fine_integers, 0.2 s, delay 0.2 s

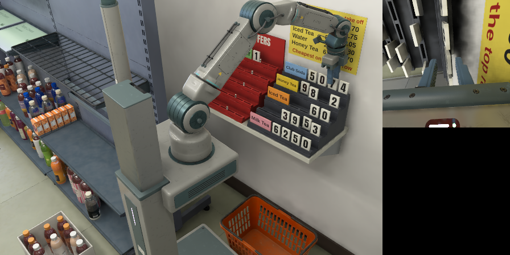R 694 -113 227, 10 0 -100, 99 8 10, 33. Base. Camera -551 -884 1016, 46 67 -58, 79 -61 -7
69440,-11345,22738,20846,22493,1006,3279,0,0,0

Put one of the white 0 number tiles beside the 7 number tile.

69493,-11271,22562,20844,22500,1004,0,12,0,2
